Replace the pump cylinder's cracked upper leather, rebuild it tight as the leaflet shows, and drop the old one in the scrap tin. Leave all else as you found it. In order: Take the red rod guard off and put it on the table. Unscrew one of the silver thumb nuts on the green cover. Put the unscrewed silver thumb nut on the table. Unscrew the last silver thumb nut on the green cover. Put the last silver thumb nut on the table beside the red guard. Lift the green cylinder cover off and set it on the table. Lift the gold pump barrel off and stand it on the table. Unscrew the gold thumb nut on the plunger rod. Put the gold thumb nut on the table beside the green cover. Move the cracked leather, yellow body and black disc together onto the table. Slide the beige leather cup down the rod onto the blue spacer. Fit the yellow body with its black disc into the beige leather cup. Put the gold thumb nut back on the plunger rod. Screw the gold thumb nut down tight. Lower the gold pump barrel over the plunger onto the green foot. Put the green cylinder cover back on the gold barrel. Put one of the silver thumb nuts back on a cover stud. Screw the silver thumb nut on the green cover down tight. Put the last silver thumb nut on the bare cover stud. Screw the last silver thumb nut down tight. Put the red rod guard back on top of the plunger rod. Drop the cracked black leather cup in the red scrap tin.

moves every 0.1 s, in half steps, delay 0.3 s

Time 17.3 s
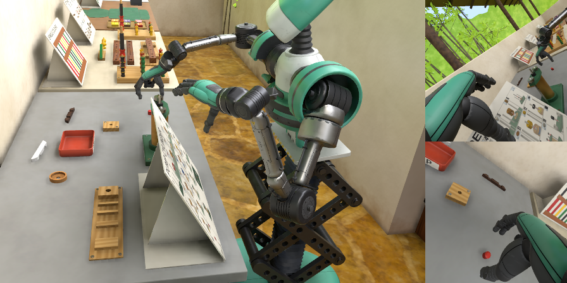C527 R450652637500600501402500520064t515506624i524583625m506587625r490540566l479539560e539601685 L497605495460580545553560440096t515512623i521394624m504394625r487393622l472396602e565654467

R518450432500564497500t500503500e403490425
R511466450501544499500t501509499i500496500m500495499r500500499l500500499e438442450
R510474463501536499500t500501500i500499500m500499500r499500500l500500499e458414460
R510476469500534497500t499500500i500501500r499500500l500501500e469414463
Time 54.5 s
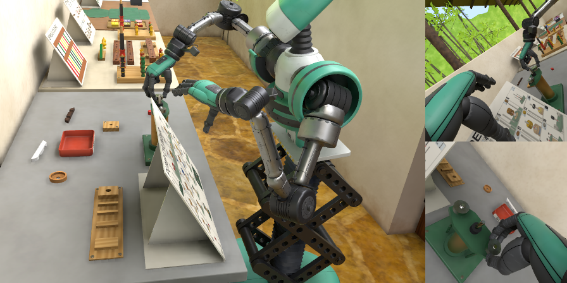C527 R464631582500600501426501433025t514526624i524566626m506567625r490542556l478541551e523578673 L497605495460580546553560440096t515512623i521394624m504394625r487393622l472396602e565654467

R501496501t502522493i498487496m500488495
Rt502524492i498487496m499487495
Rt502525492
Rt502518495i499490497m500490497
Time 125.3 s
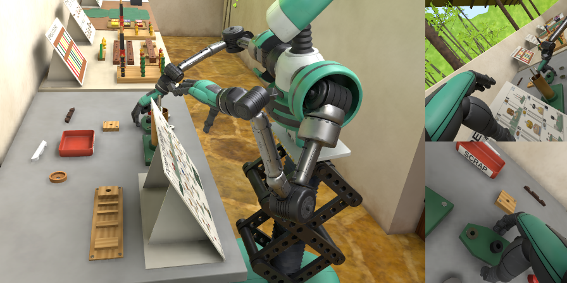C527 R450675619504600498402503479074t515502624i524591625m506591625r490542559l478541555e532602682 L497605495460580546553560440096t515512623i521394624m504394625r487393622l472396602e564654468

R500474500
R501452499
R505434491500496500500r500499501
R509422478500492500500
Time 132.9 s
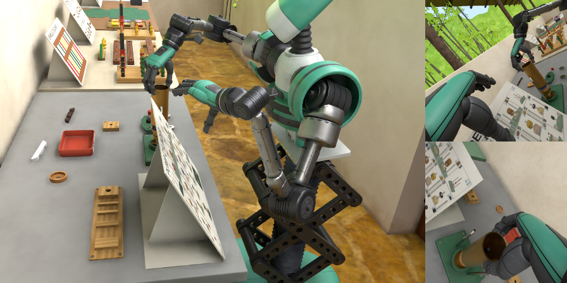C527 R466617569500600500432500427050t515514624i524580625m506579625r490542556l478542551e512587665 L497605495460580546553560440096t515512623i521394624m504394625r487393622l472396602e564655468

R503414500
R501428499
R500446500
R500466500
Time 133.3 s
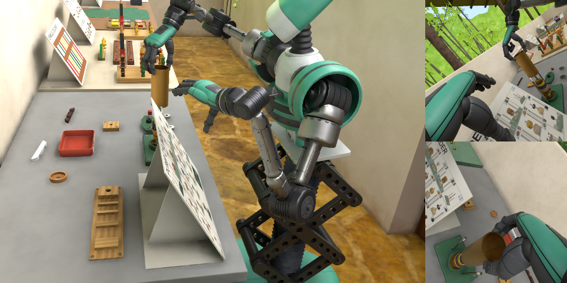C527 R466599569500600500432500427050t515514624i524580625m506579625r490543556l478542551e510580662 L497605495460580546553560440096t515512623i521394624m504394625r487393622l472396602e564655468

R501484501
hold
hold
hold
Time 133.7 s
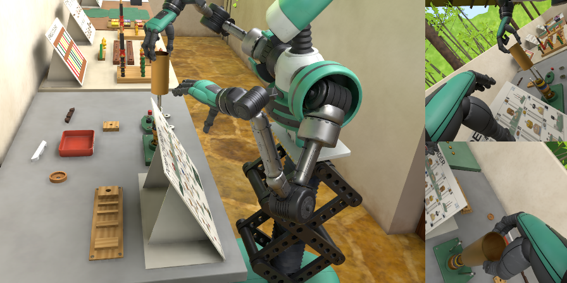C527 R466591569500600500432500427050t515514624i524580625m506579625r490543556l478542551e510578660 L497605495460580546553560440096t515512623i521394624m504394625r487393622l472396602e564655468

R483486495
R464480488
R443504482e481496471
R430540478e478508471
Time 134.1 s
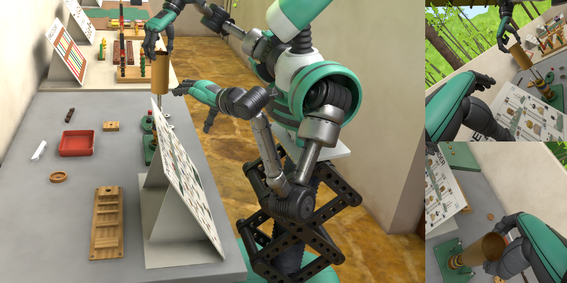C527 R465591569500600500432500427050t515514624i524580625m506579625r490543556l478542551e509577659 L497605495460580546553560440096t515512623i521394624m504394625r487393622l472396602e564655468

R430566478e478522477
R437578482499500501500e482530484
R447584486e486532489
R459588489e487534491
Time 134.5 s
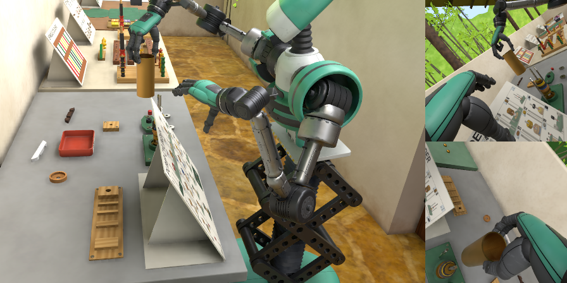C527 R451598564501600500432500427050t515514624i524580625m506579625r490543556l478542551e504579653 L497605495460580545553560440096t515512623i521394624m504394625r487393622l472396602e564654468

R467594488499500501500e491538497
R473596491e494538500
R480598495e496538502
R487592496e497534500
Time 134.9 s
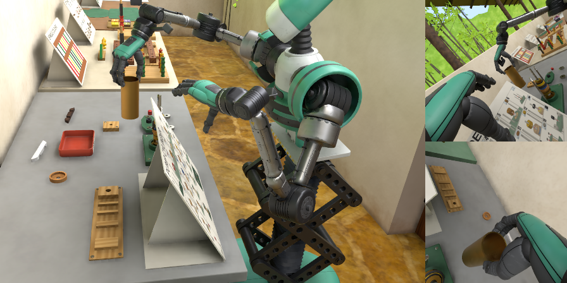C527 R441617561500600500432500427050t515514624i524580625m506579625r490543556l478542551e501586650 L497605495460580545553560440096t515512623i521394624m504394625r487393622l472396602e564654468

R496582499e499532501
R500566500e500526503
R501552501e500520503
R500538500e502514504
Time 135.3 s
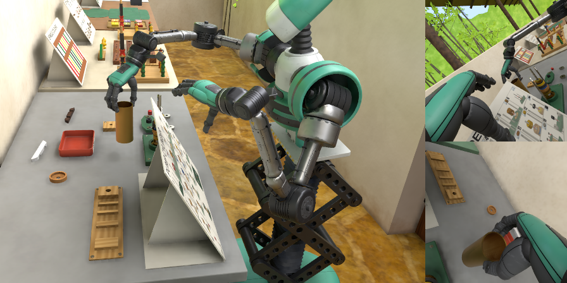C527 R437638560500600499432500427050t515514624i524580625m506579625r490543556l478542551e500594650 L497605495460580545553560440096t515512623i521394624m504394625r487393622l472396602e564654468

R501524499e500510500
R503516500e500506500
R503506500
hold
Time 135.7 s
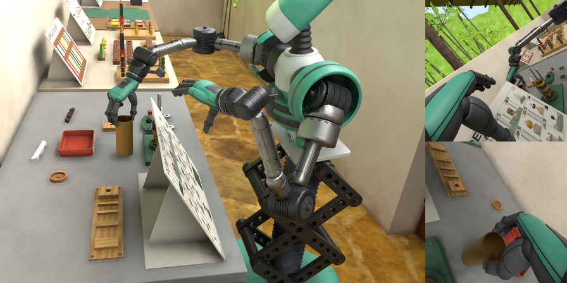C527 R437648560500600499432500427050t515514624i524580625m506579625r490543556l478542551e500598650 L497605495460580546553560440096t515512623i521394624m504394625r487393622l472396602e564655468

hold
hold
R501506501t501517497i499491499m500492498
Rt501500500i500500501m500499500
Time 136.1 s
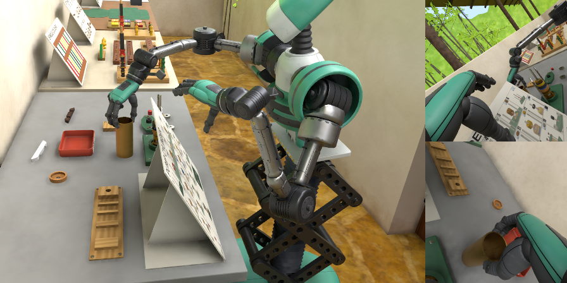C527 R437648560500600499432499427050t515514624i524580625m506579625r490543556l478542551e500598650 L497605495460580546553560440096t515512623i521394624m504394625r487393622l472396602e564655468

Rt500499500i500501500m500501500
Rt500499500i500501500m500501500
Rt500499500i500502500m500502500
Rt500498500i500502500m500502500
Rt500492500i500508500m500508500r500498504l500499503
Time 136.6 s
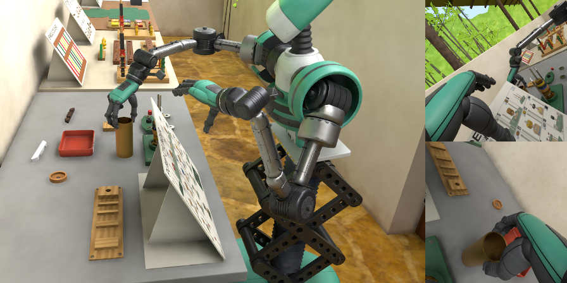C527 R437649560500600499432499427055t515512624i524582626m506581625r490543556l478542551e500598650 L497605495460580546553560440096t515512623i521394624m504394625r487393622l472396602e564655468

Rm500509500r500499503
Rt500495500i500504500m500506500r500498507l501498506
Ri500499500m501500500r500500504
Rt501500500m500498500r500500504l500500503
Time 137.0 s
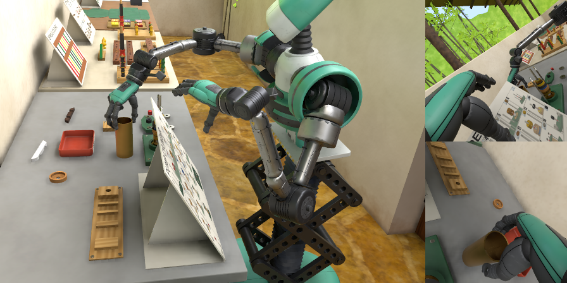C527 R438649561500600499432499427068t514506624i524589626m506589625r490542559l478541553e500598651 L497605495460580546553560440096t515512623i521394624m504394625r487393622l472396602e564655468

Rr500500502l500500502
R500484500r500500502
R501458499
R506432500500504500500r500499501l501500501
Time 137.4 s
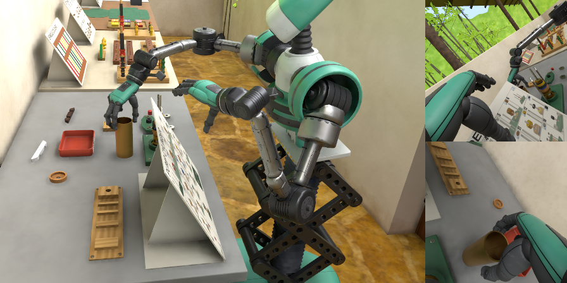C527 R438649561500600499432499427069t515505624i524588626m506589625r490541564l478540558e500598651 L497605495460580546553560440096t515512623i521394624m504394625r487393622l472396602e564655468

R513412504500510500500r500499501
R527406509500524500500e510454512
R547410514501542499500
R567426519501560499500r500500501
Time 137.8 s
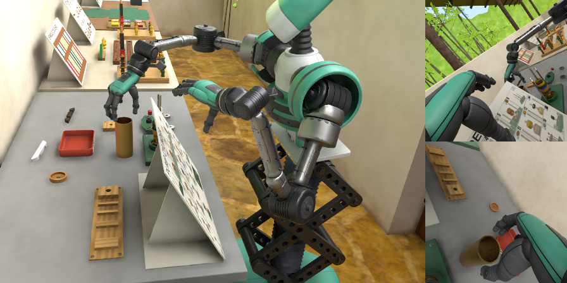C527 R439636561500600499429499429069t515505624i524588626m506589625r490541565l479539559e501594651 L497605495460580546553560440096t515512623i521394624m504394625r487393622l472396602e564655468

R583448523501572499500
R584470524501574499500
R576490522503568497500e504470490
R559506517503554497500
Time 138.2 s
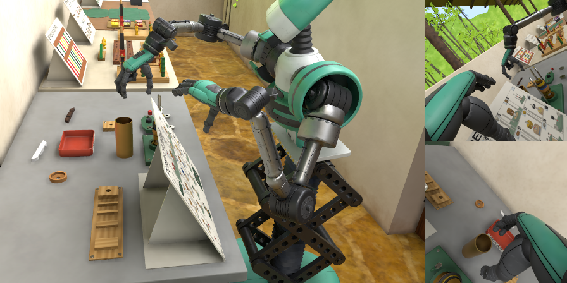C527 R452620565500600499407499463069t515505624i524588626m506589625r490540566l479539559e504584655 L497605495460580546553560440096t515512623i521394624m504394625r487393622l472396602e564655468

R539514511504536498500
R521516506503520497500
R509510503501508499500
hold
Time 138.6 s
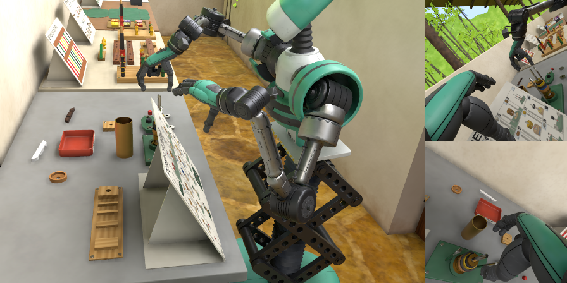C527 R465620569499600499400499503069t515505624i524588626m506589625r490540566l479539559e504580653 L497605495460580546553560440096t515512623i521394624m504394625r487393622l472396602e565654468

hold
hold
hold
hold
hold
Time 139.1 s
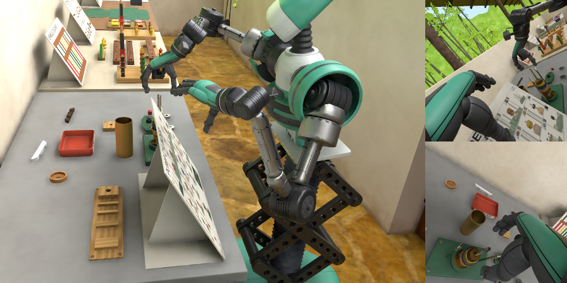C527 R466621569500600500400500507069t515505624i524588626m506589625r490540566l479539559e504580653 L497605495460580546553560440096t515512623i521394624m504394625r487393622l472396602e565654468

hold
R501520501t500506500i500496500m500494500
R500538503t500512500i500490500m500489500
R499546501t500512500i500490500m500488500
R499546501t500511500i500489500m500488500
R500546500t500510500m500495500e499512504
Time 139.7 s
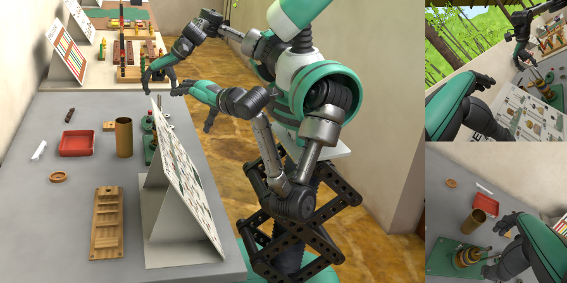C527 R466625569500600500400500507058t515510624i524584626m506583625r490540566l479539559e504582653 L497605495460580546553560440096t515512623i521394624m504394625r487393622l472396602e565654468

R500544500t500503500i500494500m500495500
R500538500t500502500i500495500m500496500
R500528500t500502499i500497499m500498499
R501514501t501518496i499490498m500492497r500500498l500500499
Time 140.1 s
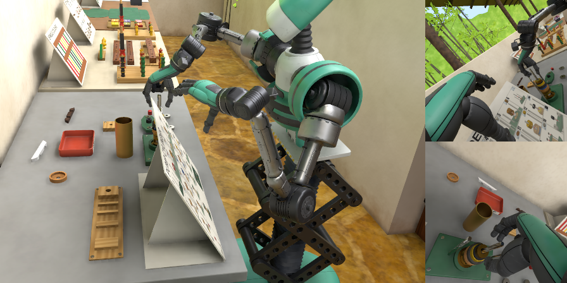C527 R466635569500600500400500506036t515522624i524573626m506573625r490540566l479539559e503585654 L497605495460580546553560440096t515512623i521394624m504394625r487393622l472396602e564655468

R503504500t499500500i500499500m500499500r500499500l500500501
Rt501510498i499494499m500494499r500500499l500500499
Rt499493502i501504501m500503502r500500501l500500501
R500500500t500498501i501499500m500500501
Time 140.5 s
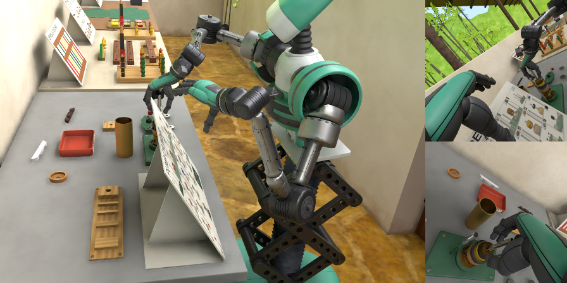C527 R466639569500600500400500507019t516531623i523565625m506566624r490540565l479539559e503587654 L497605495460580545553560440096t515512623i521394624m504394625r487393622l472396602e564654468

Rt499499502i501498501m500497501
Rt500504500i500496500
Rt500502500i500498500m500498500
Rt501511497i499494498m500495498r500500499l500500499
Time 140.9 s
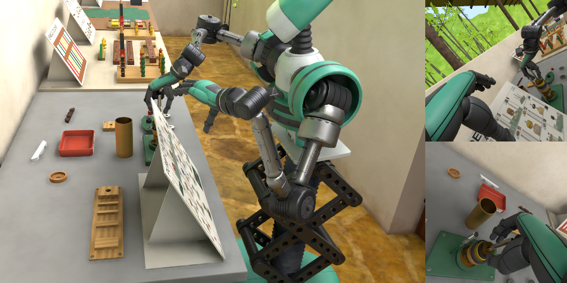C527 R466639569500600500400500506023t515528624i524565625m506566625r490540566l479539560e503587654 L497605495460580546553560440096t515512623i521394624m504394625r487393622l472396602e564655468

Rt502523492i498489496m500490495r500500497l500500497
Rt504532486i497484494m499485493l501500497
Rt503524488r500500497
R500502500t503514494i499490497m500496499r500500497l501501497
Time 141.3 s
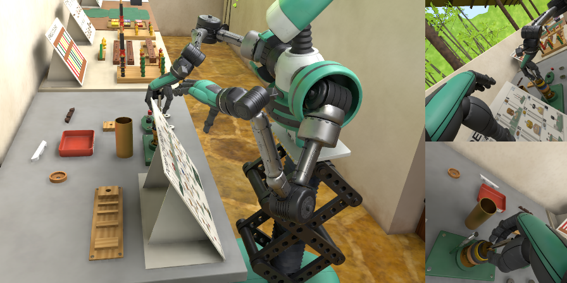C527 R466639569500600500400500506004t516539622i523558624m506558623r490540565l479539559e503587654 L497605495460580546553560440096t515512623i521394624m504394625r487393622l472396602e564655468

R500512500t502505498i499493498m500502502r500500497
R501522499500492500500t501498501i499497499m501505503r500500497
R503526500500450497500t501495502i499499500m500506503r500500497l500500498
R503524500498408496500t501494502m501507503l500500498e546518571
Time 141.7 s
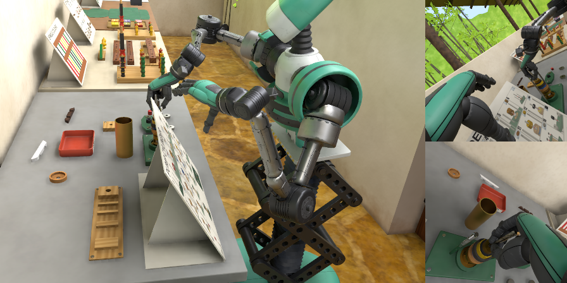C527 R466640569499600500400499506000t515545620i524558624m506551620r490540561l479540555e503587653 L497605495460580546553560440096t515512623i521394624m504394625r487393622l472396602e564654468

R497518503497394497500t500496502m500505503r500501498e550520569
R499514504499396499500t499495502i501503502m500503502r499502501l500500501e541520552
R499514501499402499500r500501503l500500503e525514529
R499514501499406499500r500500504l500499504
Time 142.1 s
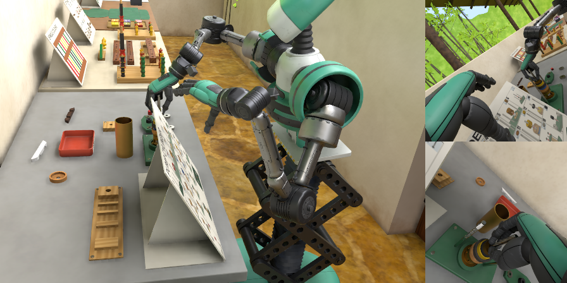C527 R466641569500600501412500453003t516539622i523556624m506558624r490540558l479540553e510590664 L498605495460580546553561440096t515512623i521394624m504394625r487393622l472396602e564655468

R499514501499406499500i501503501r500499504
R499514501499406499500
R499514501499404499500e471538470
R499506501499424499500
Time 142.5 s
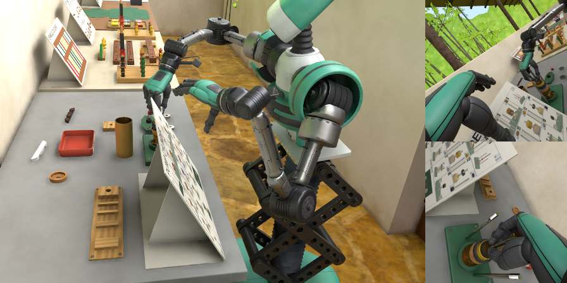C527 R466641569500600501464501407004t517538623i523556624m506558624r490541562l478539557e512592667 L498605495460580546553561440096t515512623i521394624m504394625r487393622l472396602e564655468

R500496500499462499500r500500501l501500501
R500492500500512500500
R500492503500560500500
R501496501500590500500t499497500i500503500m500502500r500500502l500500502
